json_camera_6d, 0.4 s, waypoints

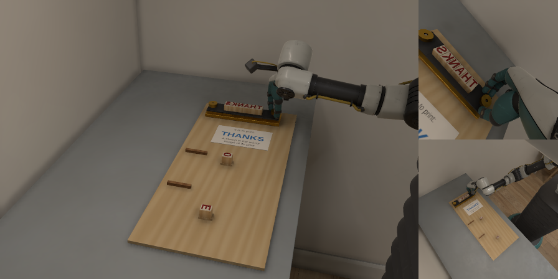R 184 -82 1283, -1 85 53, -3 -53 85, 27, tips 15 26 124, 24 68 125, 6 68 125, -10 40 62, -22 40 54. Base. Camera 654, 1 -85 -53
{"arm": {"position": [0.184, -0.082, 1.283], "rotation": [-1.000, 0.008, -0.028, -0.028, -0.531, 0.847], "gripper": 0.027, "thumb": [0.015, 0.026, 0.124], "index": [0.024, 0.068, 0.125], "middle": [0.006, 0.068, 0.125], "ring": [-0.010, 0.040, 0.062], "little": [-0.022, 0.040, 0.054]}, "base": [0.000, 0.000, 0.000]}

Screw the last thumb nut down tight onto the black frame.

{"arm": {"position": [0.186, -0.082, 1.283], "rotation": [-0.714, 0.363, -0.599, -0.701, -0.382, 0.603], "gripper": 0.027, "thumb": [0.015, 0.026, 0.124], "index": [0.024, 0.067, 0.125], "middle": [0.006, 0.068, 0.125], "ring": [-0.010, 0.040, 0.065], "little": [-0.022, 0.040, 0.058]}, "base": [0.000, 0.000, 0.000]}
